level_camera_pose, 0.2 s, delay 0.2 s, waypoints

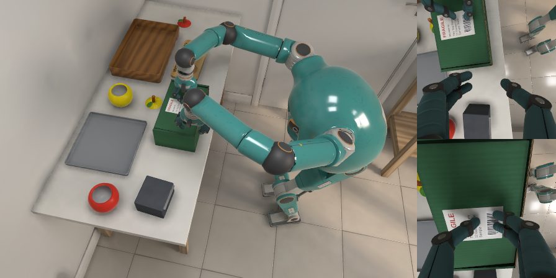R -58 1053 911, 1 100 -2, 98 -1 -20, 22, tips 0 -20 146, 12 19 147, -12 19 146. L -30 973 715, -5 96 27, 92 15 -37, 50, tips 0 34 145, 12 -33 147, -12 -33 147. Base. Camera 1968, 3 82 57, 100 -3 0
R485763478501600498598499480022t500500500i500500500m500500500 L493743429495596527592515463050t500500500i500500500m500500500 B500500500

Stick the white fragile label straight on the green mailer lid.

R487755481501600498598498480023t500499500 L493743429494596527592516463050
